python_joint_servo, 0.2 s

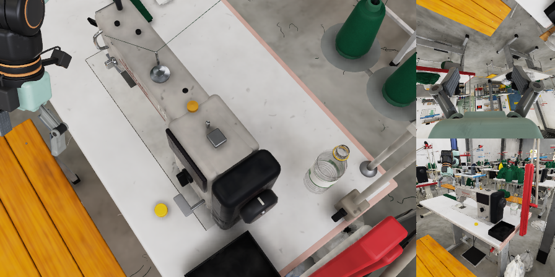R joints 47 -3 108 -2 -74 -169, 298 -327 1075, 34 -40 -85, 83 55 7, 96. Torso joints 543. Base. Camera 681 -235 1705, -31 22 -92, 59 81 0
arm.servo_j([0.815, -0.053, 1.887, -0.032, -1.283, -2.943])
arm.gripper.move(0.096)
torso.move(0.543)
base.move(0.000, 0.000, 0.000)

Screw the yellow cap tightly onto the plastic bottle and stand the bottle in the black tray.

pass
